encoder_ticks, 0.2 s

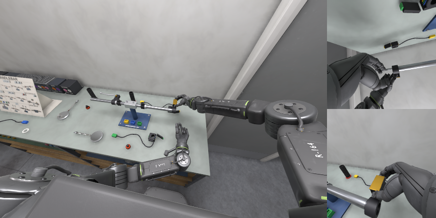R joints 83 21 -119 74 10 -7 149, 628 26 198, -2 74 -67, 100 2 0, 35, tips 13 13 104, 20 61 106, 5 61 105, -8 36 47, -18 35 43. L joints 15 6 -68 86 -71 -71 -59, 480 -5 169, 81 36 46, -57 33 75, 24, tips 13 -21 104, 20 -57 106, 6 -57 105, -8 -34 56, -18 -33 50. Torso joints 912. Base. Head 11 50. Camera 131 14 718, 63 12 -76, 19 -98 0
2994,2288,695,2889,2157,1971,3738,35,13,13,104,20,61,106,5,61,105,-8,36,47,-18,35,43,2213,2115,1272,3024,1242,1239,1376,24,13,-21,104,20,-57,106,6,-57,105,-8,-34,56,-18,-33,50,912,0,0,2048,2169,2614

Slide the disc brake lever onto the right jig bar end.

2997,2288,693,2891,2159,1971,3739,20,19,58,84,17,38,97,4,40,96,-8,36,47,-18,35,43,2255,2070,1286,2896,1263,1252,1333,23,13,-20,105,20,-57,106,6,-57,105,-8,-34,56,-18,-33,49,912,0,0,2048,2169,2614
